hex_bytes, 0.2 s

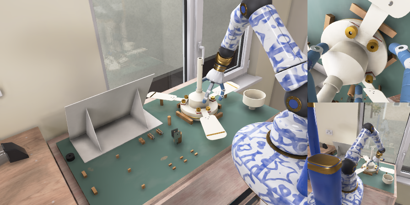R 233 615 1042, -32 95 -3, 55 16 -82, 128, tips 0 -72 146, 63 36 147, -62 36 147. Base. Camera 733, -4 52 85, 100 8 0

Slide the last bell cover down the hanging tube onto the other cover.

89985C6D77EC8157C724E80082A8157CA7DD81383D7E5814800800800
